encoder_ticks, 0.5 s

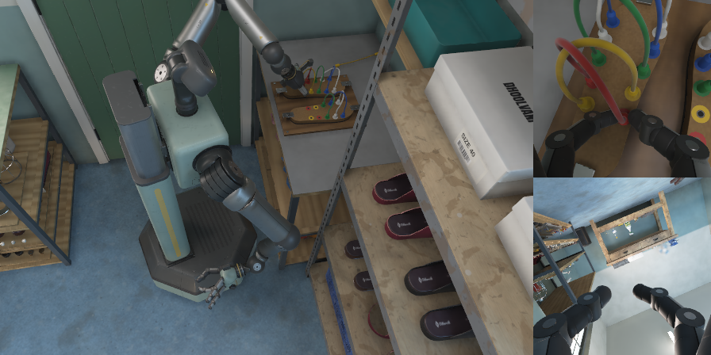R joints 37 29 -136 69 -70 41 -126, -78 -311 412, -99 9 -7, -11 -95 30, 22, tips 0 -21 145, 23 103 129, 0 19 147, -23 103 129. L joints 136 23 -124 121 -65 -4 -90, 570 136 844, 56 10 -82, 0 -99 -12, 7, tips 0 15 143, 23 -101 130, 0 -9 143, -23 -102 130. Torso joints 480. Base. Camera -141 -899 2089, 26 47 -84, 90 -42 4
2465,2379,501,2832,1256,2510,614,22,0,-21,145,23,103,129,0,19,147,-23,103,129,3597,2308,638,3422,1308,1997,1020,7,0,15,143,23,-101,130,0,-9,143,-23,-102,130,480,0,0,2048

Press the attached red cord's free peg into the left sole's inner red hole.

2464,2379,501,2832,1256,2510,614,22,0,-21,145,23,103,129,0,19,146,-23,103,129,3597,2308,639,3422,1308,1997,1021,0,0,-18,123,23,-95,135,0,34,109,-23,-94,136,479,0,0,2048
